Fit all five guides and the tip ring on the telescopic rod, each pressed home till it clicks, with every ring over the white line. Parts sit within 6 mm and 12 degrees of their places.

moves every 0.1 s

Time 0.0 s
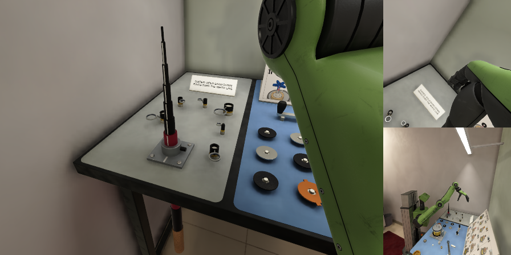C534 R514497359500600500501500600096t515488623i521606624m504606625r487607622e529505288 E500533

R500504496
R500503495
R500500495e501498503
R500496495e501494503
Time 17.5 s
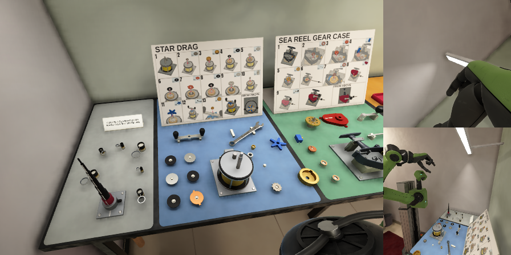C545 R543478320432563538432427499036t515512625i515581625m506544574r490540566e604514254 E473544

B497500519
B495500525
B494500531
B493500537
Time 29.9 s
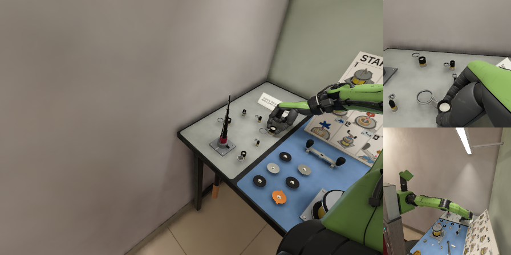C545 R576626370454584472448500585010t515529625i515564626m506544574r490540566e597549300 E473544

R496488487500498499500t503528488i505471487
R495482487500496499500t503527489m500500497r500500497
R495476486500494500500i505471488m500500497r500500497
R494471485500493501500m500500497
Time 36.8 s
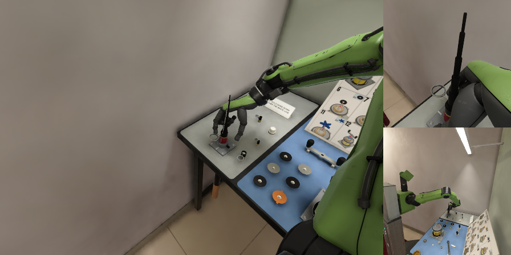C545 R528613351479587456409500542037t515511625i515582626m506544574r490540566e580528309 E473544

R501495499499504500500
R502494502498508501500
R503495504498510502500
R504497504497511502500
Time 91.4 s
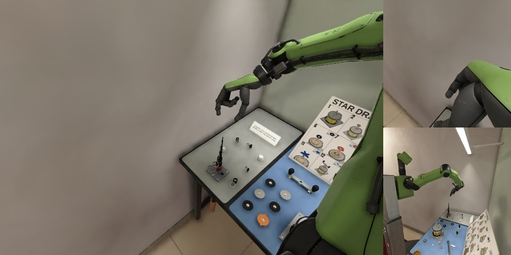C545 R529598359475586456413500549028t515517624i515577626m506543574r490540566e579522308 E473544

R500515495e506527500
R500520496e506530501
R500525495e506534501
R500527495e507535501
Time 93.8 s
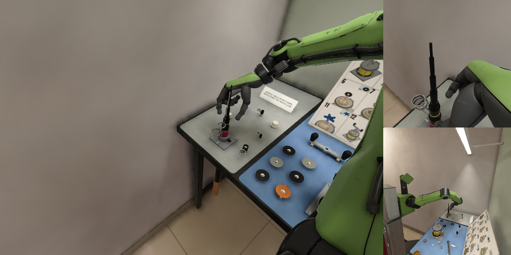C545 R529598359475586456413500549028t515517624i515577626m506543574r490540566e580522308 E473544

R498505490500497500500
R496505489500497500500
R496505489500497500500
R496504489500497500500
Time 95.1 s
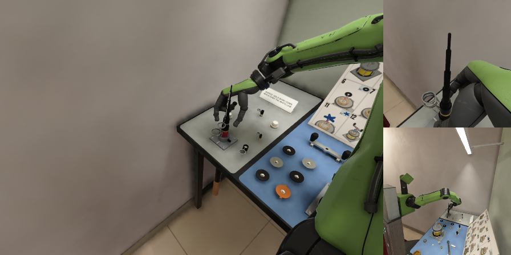C545 R527601355478586455410500543028t515517624i515577626m506543574r490540566e579523308 E473544

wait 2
Rt500505500i500494500
hold
Rt500505500i500494500
Rt500504500i500494500
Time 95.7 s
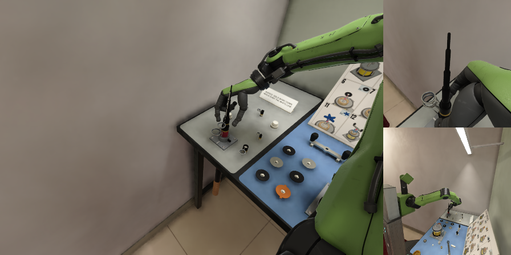C545 R527601355478587455410500543021t515521624i516571626m506543574r490540566e579523308 E473544

Rt500504500i500494500
Rt500504500i500494500
Rt500505500i500494500
Rt500505500i500493500
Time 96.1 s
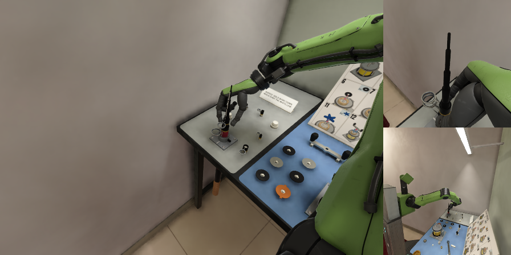C545 R527601355478587455410500543013t515526625i516564626m506543574r490540566e579523308 E473544

Rt500505500i500493500
Rt500505500i500498499
Rt500505500
R501500496t500507498i502488497
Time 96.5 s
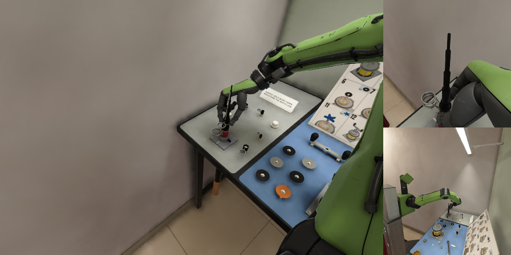C545 R527601355478587455410500543008t515530625i515562626m506544574r490540566e579523308 E473544

Rt501519493i504475491m500500497r500500497
Rt503530486i507464483
Rt504533485i508462480m500500497r500500497
Rm500500497r500500497
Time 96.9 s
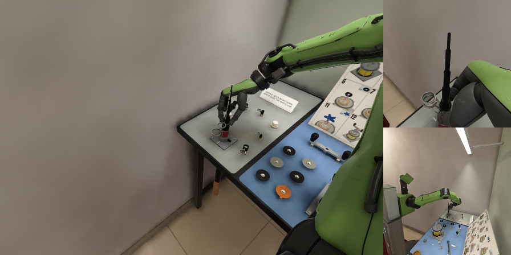C545 R527601355478586455410500543005t515532624i515560626m506544571r490540563e579523308 E473544

Rm500500497
Rm500500497r500500497
Rm500500497r500501497
hold
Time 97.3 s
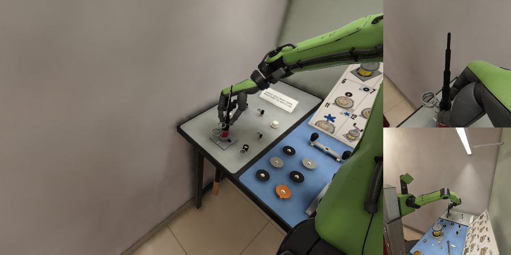C545 R527601355478586455410500543005t515532624i515560626m507544567r490541559e579523308 E473544

Rm500500497r500501497
hold
Rm500500497r500501498
hold
hold
Rm500501499r500501499
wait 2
R501497496
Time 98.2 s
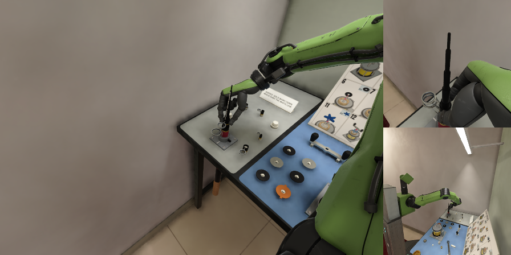C545 R527601355478586455410500543005t515532624i515560626m507545563r490543555e579523308 E473544

R501495497500499500500
R501494497
R500493496
R501493496501499500500
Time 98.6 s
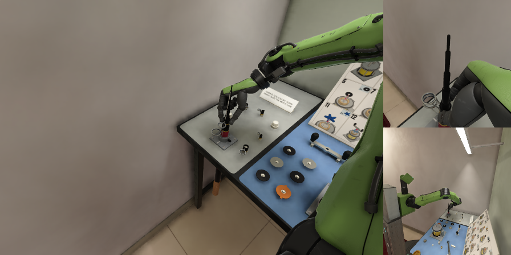C545 R527600355478586454409500542005t514532624i515560626m507545563r490543555e579522308 E473544

Rt506533485
hold
R501494497500500499500
hold
hold
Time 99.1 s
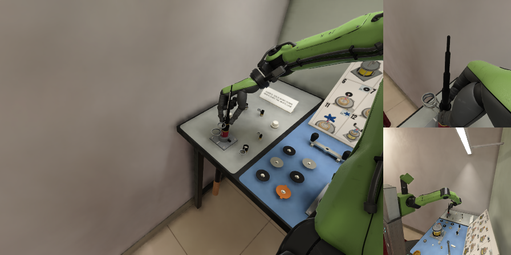C545 R527600355479586454409500542005t514532624i515560626m507545563r490543555e579522308 E473544

R501492496
R501490496501499500500
hold
hold
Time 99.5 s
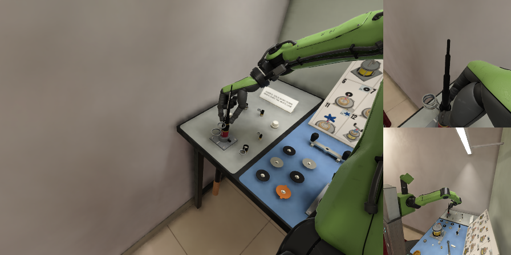C545 R527599354479586454409500541005t514532624i515560626m507545563r490543555e579522308 E473544

hold
R501492497
R501490497500499500500t508533485
hold
hold
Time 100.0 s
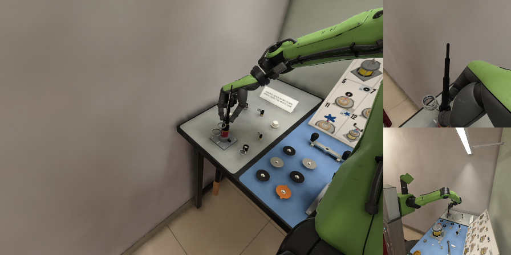C545 R527598355480586454409500540005t514532624i515560626m507545563r490543555e579521308 E473544

hold
R501497496t504518494i504480493
R501499496500501500500t499500500i500499500
Rt500498500i499501500
R500499496t500497500i499502499
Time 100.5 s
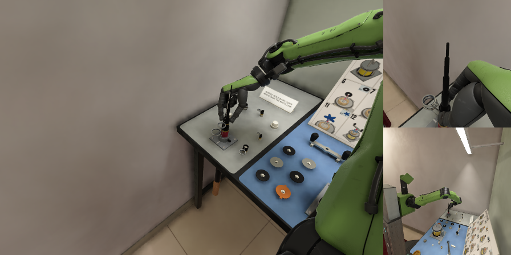C545 R527598355479586454409500541008t514531624i515563627m507545563r490543555e579521308 E473544

Rt500496500i499502499
Rt500493500i499507499m500500502r500499503
R500501496499502501500t501494500i500508499m500497504r500499505
R500502496497505501500i500505499m500500505r500499505
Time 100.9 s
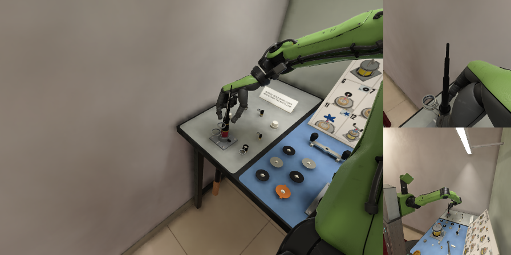C545 R527598355478586454409500542017t514525624i515569626m507544565r490542558e579522308 E473544

R501504496495509503500t501499500i500501500m500499507r500499505
R501505495493512504500m500500506r500499505
R501506492491513506500m500500502r500499504
R499507490490513506500m499500502r500499503
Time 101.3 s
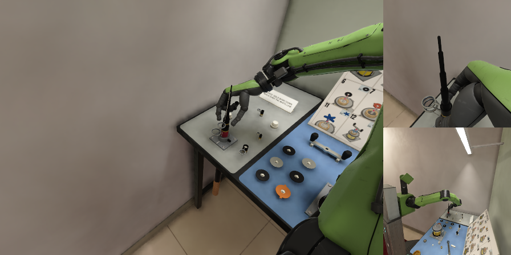C545 R527600354466580450417500556018t515523624i515570626m507543571r490541564e584527306 E473544

R497507489491512507500m499500502
R497506489491511507500
R498505490493508506500m500501502
R498504491495505504500
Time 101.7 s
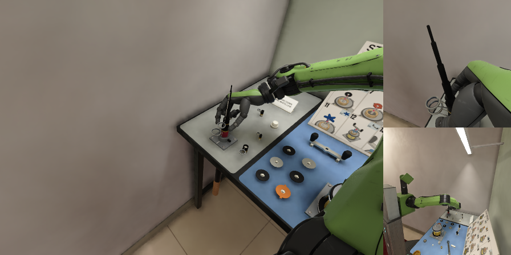C545 R526602352451569447427500568018t515523624i515570626m506543572r490540566e591534303 E473544

hold
hold
R497500492500500500500m500500504
hold
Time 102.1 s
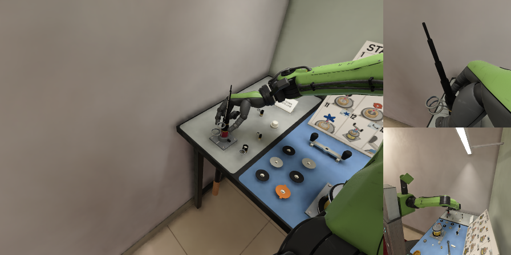C545 R525603352448567447429500570019t515523624i515570626m506544572r490540566e592535302 E473544

hold
Rt500504500i500495500
Rt500505500i500494500m500500503
Ri500494500
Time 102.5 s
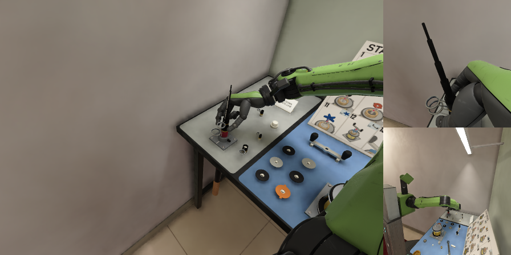C545 R525603352448567447429500570015t515525624i515568626m506543572r490540566e592536302 E473544

Rt500504500i500493500
Rt500504500i501493500
Rt500504500i501493500m500500503
Rt500504500i501493500
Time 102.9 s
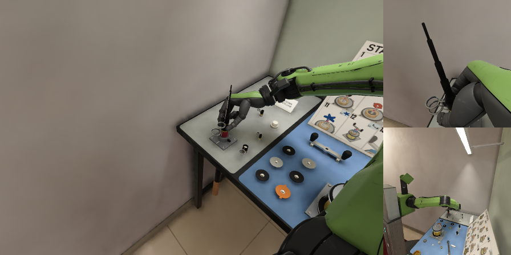C545 R525603352448567447429500570005t515531624i516559626m506543572r490540566e592536302 E473544

Rt500504500i500496500
Rt500504500i500498499
Rt500504500
Rt500504500
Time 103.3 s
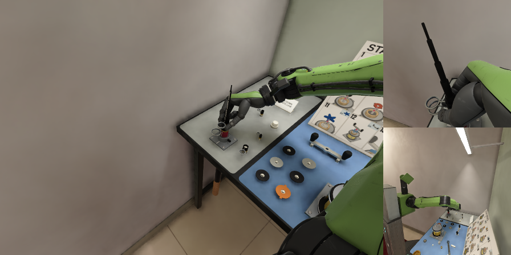C545 R525603352448567447429500570000t515535624i516558626m506543571r490540566e592536302 E473544

Rt500504500
Rt500504500
Rt500504500
Rt500501499i501497499
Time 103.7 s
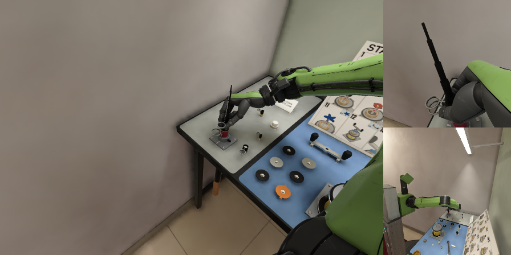C545 R525603352448566447429500570000t515540625i516558626m507543572r490540566e592536302 E473544

Rt500504498i501493498m500500501r500500499
Rt501510496i502488496m500501499r500500497
R497498492501498500500t502518493i503480492m500500497
R498496492t503525488i505475487m500500497r500500497
R498494493i505476488m500500497r500500497
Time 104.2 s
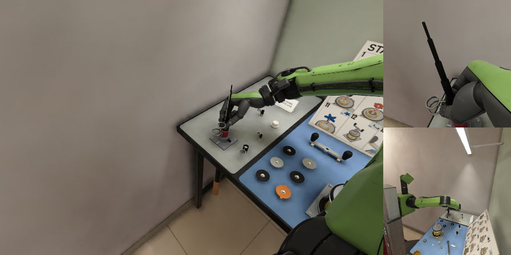C545 R525603351448566446428500570000t515543623i517553624m506545569r490540563e592535302 E473544

R499492493m500500497
R499490494501498499500t504524488i504479490m500500497r500500497
R500491495m500500497
R500496496r500501497
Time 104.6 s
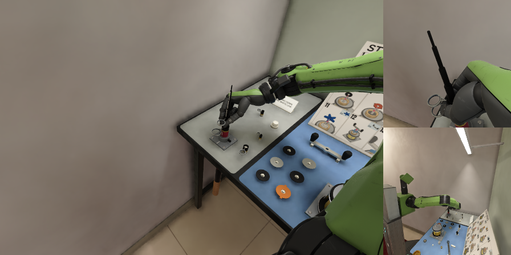C545 R525601351449567445427500568000t515544622i517553624m506546565r490540559e592534302 E473544

R500498496t503522490i504478489m500499498
Rt503519492i503480491r500501498
Rt502514494i502485494m500500499r500501499
Rt503515494r500501499
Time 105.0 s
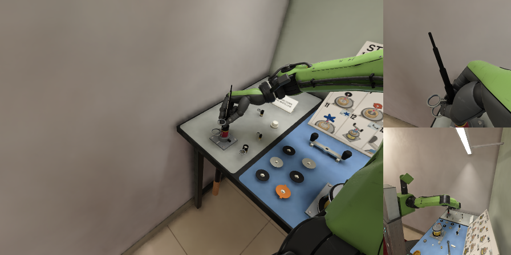C545 R525600351449567445427500568000t515544623i518553624m506545563r490541557e591534302 E473544

R501500496499502501500r500501499
R501502496498504503500t502508497i501491497r500501499
R501503496497506504500
R501503496496506504500t502511495i502488495
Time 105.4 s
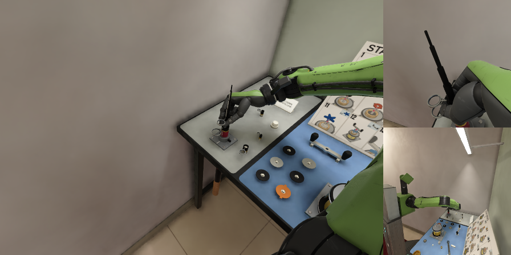C545 R525601351445563446430500572000t515543623i516554625m507545563r490543556e594537301 E473544

R501503496495506504500t503514494i503484493
R501503496496507505500t503517493i503482492
R502503496497506505500t504519492i504480491
R502502496497504504500t503517493i501482492
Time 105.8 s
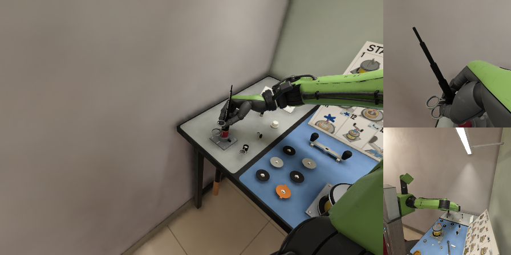C545 R525602351436556448437500577000t517544623i522553625m507545563r490543555e597542299 E473544

R501501496498503502500t501513495i497485493
Rt503515493i502482492
Rt504519491i504481491
Rt504521490i504478489
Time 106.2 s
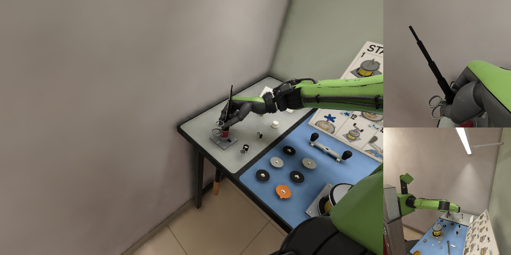C545 R525603351434554448438500579000t516544623i517553624m507545563r490543555e598544299 E473544

Rt505525487i506474486
R502501497t505527485i506472484
R502504497500501500500
R502505497500502500500i506472484
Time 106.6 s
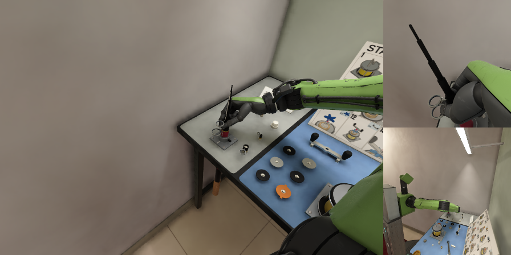C545 R525603351434554448439500579000t516545622i517553624m507545563r490543555e598544299 E473544

R503506497
hold
hold
R503500497
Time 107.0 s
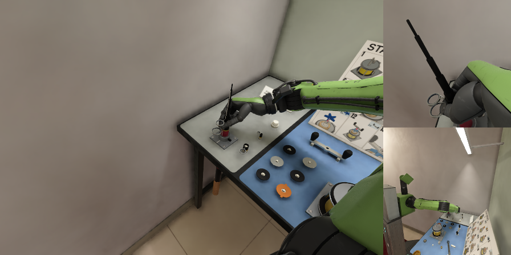C545 R525603352433554449439500579000t517545622i517553624m507545563r490543555e598545299 E473544

R502498497500500500500
R502498497
hold
hold
Rt502514494i502484493
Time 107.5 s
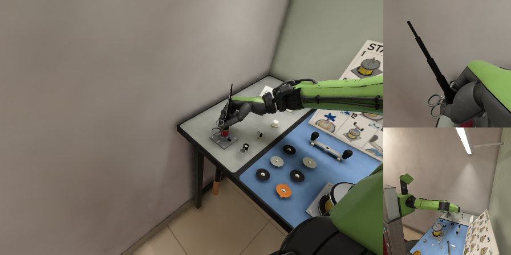C545 R525603352434554449439500579000t516545622i517553624m507545563r490543555e598544299 E473544

Rt501500500i500499500
Rt500499500i500501500
Rt500498500i500502500
R502499496t500497499i500503499
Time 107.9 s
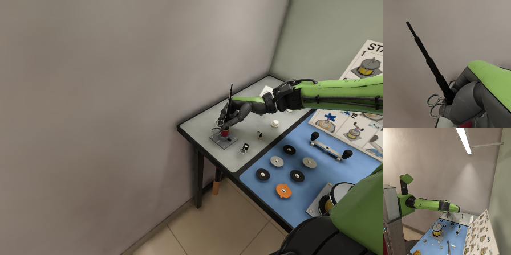C545 R525603352433554449439500579000t516542623i516556625m507545563r490543555e598544298 E473544

Rt500490501i500508500m500500502r500499503
Rt499483501i499514500m500498506r500498506
Ri499511501m500499504r500498507
Rt499491501m500499507r500499506
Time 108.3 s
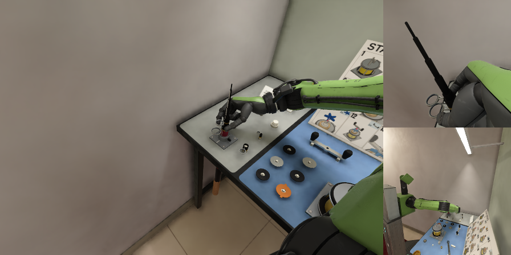C545 R525603352433554449439500579013t515528624i516568625m507544567r490541561e598544298 E473544

Rm500500506r500499504
Rm500500502r500500503
Rm500500502r500500502
Rm499500503
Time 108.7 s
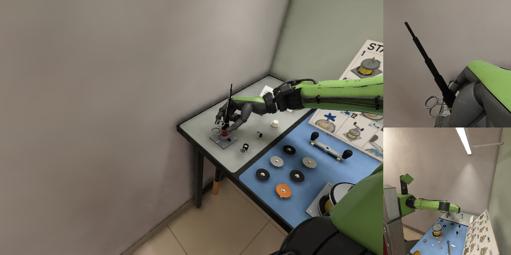C545 R525603352433554449439500579017t515524624i515570625m507544571r490540566e598544298 E473544

hold
Rm500500503
hold
hold
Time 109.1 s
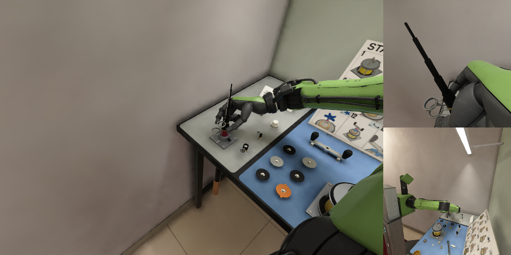C545 R525603352433554449439500579017t515524624i515570625m506543574r490540566e598544298 E473544

Rm500501502
R500498495501500499500
R501497497502499497500
R502494498503496495500m499501502
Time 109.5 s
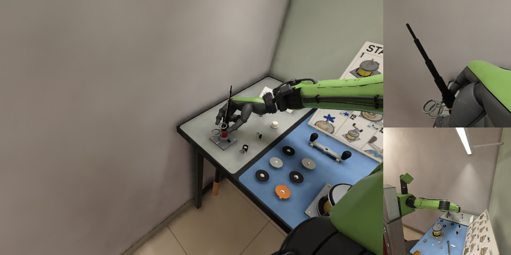C545 R525604352435557449438500579018t515524624i515570625m506544575r490540566e597544299 E473544

R502492500505494493500
R502490501507492492500m500500499
R502489500508490492500
R502489499508489493500
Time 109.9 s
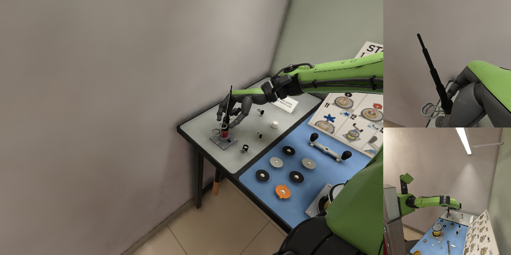C545 R527600354449568448429500570018t515524624i516570625m506544575r490540566e592535302 E473544

R501490498507490494500
R501492497505492495500
R500494497504494496500
R500496496502496498500
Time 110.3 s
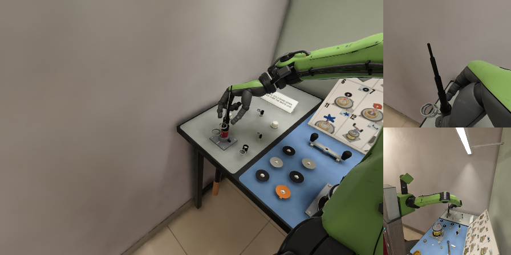C545 R528598355459575448422500562018t515524624i516570625m506544574r490540566e587529305 E473544

R500498495501498499500
hold
hold
R502497497t500491500i500508500
R503495499500501500500t500489500i500511500
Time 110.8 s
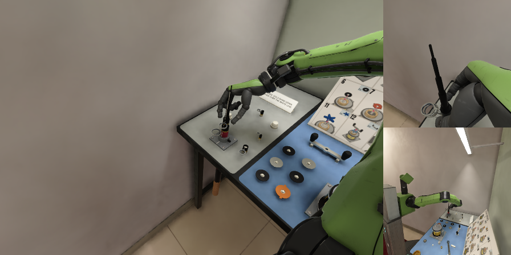C545 R528598355460576448421500561018t515524624i515570625m506544574r490540566e587528305 E473544

R504494500
R504494500500501500500
R504495499500501500500
R503496498500501500500
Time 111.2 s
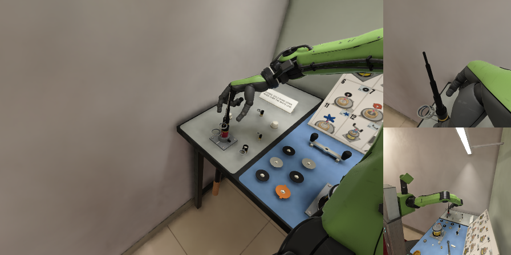C545 R529595357459575449422500562034t515514624i515580625m506544574r490540566e587528305 E473544

R502497497
hold
hold
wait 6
R499500494499502501500
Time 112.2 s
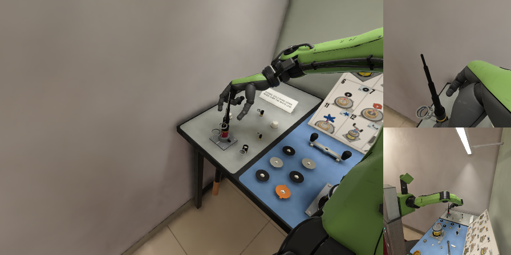C545 R530595358459575449422500563034t515513624i515580625m506544574r490540566e587527305 E473544

R498500493497504502500
R497501492495506504500
R496501491494508506500
R495502490493509508500
